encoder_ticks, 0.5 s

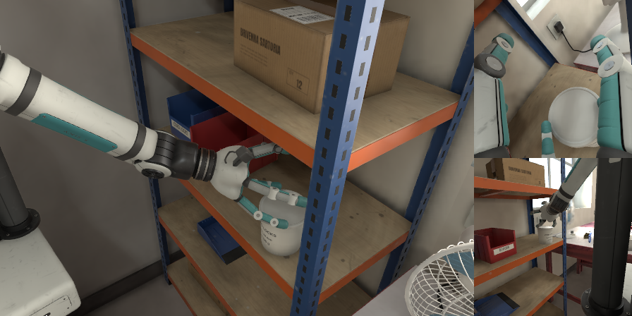R joints -73 10 122 45 -31 147, 330 597 489, 59 74 -30, -19 -23 -95, 141, tips 0 -87 147, 81 -26 149, 52 57 150, -51 49 151, -79 -26 149. Torso joints 405. Camera 685 142 947, -60 55 -57, 67 74 1
1213,2163,3434,2554,1699,3722,141,0,-87,147,81,-26,149,52,57,150,-51,49,151,-79,-26,149,405

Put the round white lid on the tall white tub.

1211,2181,3446,2529,1680,3751,155,0,-88,148,81,-26,148,50,69,149,-51,69,148,-79,-26,149,404
